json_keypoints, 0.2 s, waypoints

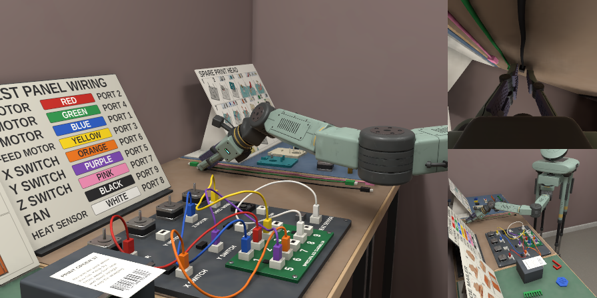R 812 -475 874, 49 -67 -56, 62 72 -31, 16. Base. Camera 1065 800 1199, -23 -95 -22, -97 23 0
{"arm": {"points": [752.4, -395.4, 940.9, 800.4, -488.5, 879.4, 822.8, -462.2, 868.0]}, "base": [0.0, 0.0, 0.000]}

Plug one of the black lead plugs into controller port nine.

{"arm": {"points": [751.4, -395.2, 940.9, 804.3, -482.5, 876.9, 816.9, -467.8, 870.5]}}
